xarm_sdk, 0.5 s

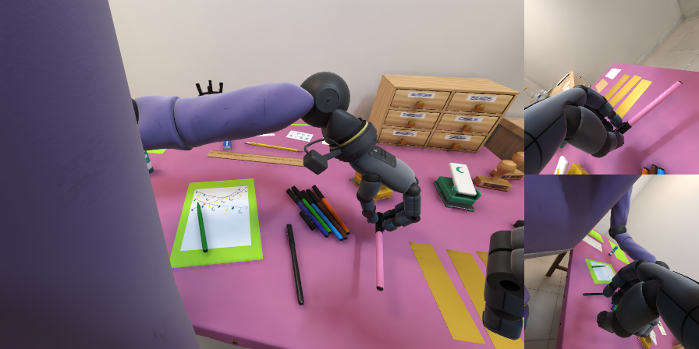R 364 20 923, -6 21 -98, -23 95 21, 22, tips 17 22 105, 26 59 107, 7 59 107. L 486 161 811, 7 -13 -99, -55 82 -15, 6, tips 17 -28 105, 26 -50 106, 7 -50 106. Camera 205 73 1068, 44 67 -60, 83 -55 0
right.set_servo_cartesian([363.6, 20.2, 923.2, 167.7, -0.3, -166.1])
right.set_gripper_position(221)
right.move_thumb(16.8, 21.7, 105.2)
right.move_index(26.3, 58.8, 106.6)
right.move_middle(7.2, 58.8, 106.6)
left.set_servo_cartesian([486.0, 161.5, 810.7, -171.6, -0.9, -146.6])
left.set_gripper_position(65)
left.move_thumb(16.8, -28.3, 105.5)
left.move_index(26.3, -50.2, 106.4)
left.move_middle(7.2, -50.2, 106.4)

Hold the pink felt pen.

right.set_servo_cartesian([393.7, 96.8, 901.9, 168.1, -0.7, -166.1])
right.set_gripper_position(220)
right.move_thumb(16.8, 21.3, 105.3)
right.move_index(26.3, 58.7, 106.6)
right.move_middle(7.2, 58.7, 106.6)
left.set_servo_cartesian([483.3, 162.5, 811.5, -154.1, -1.0, -158.8])
left.set_gripper_position(0)
left.move_thumb(17.4, -32.0, 104.6)
left.move_index(26.3, -47.7, 105.7)
left.move_middle(7.2, -48.7, 105.7)
